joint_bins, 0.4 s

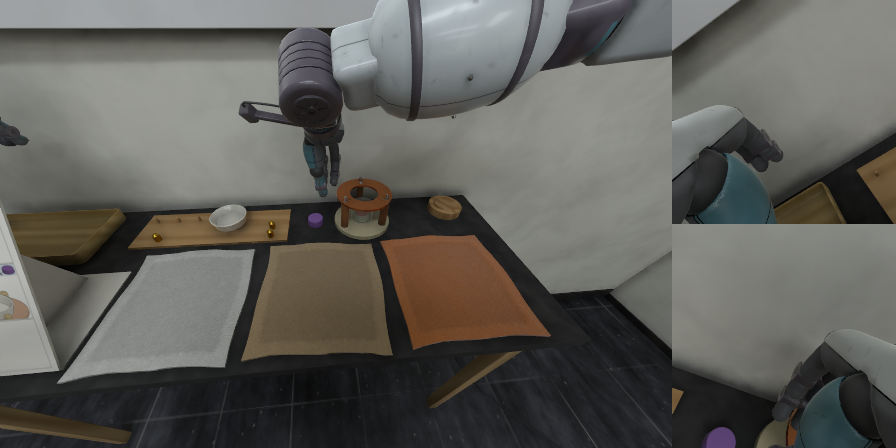R joints 152 30 -108 116 72 -85 101, 714 -22 137, -1 -4 -100, 97 -26 1, 25, tips 22 35 152, 30 79 154, 6 81 154. L joints 79 68 0 106 71 -101 15, 658 558 259, 0 0 -100, -100 0 0, 119, tips 21 13 152, 30 -130 154, 6 -130 154. Torso joints 280. Base. Head -5 42. Camera 261 -7 416, 74 -6 -67, -9 -100 0

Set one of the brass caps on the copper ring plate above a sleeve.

126 129 130 131 121 153 89 58 127 128 128 128 129 128 128 128 128 128 128 128 128 128 128 128 255 128 128 128 128 128 128 128 128 128 127 128 128 128 128 128
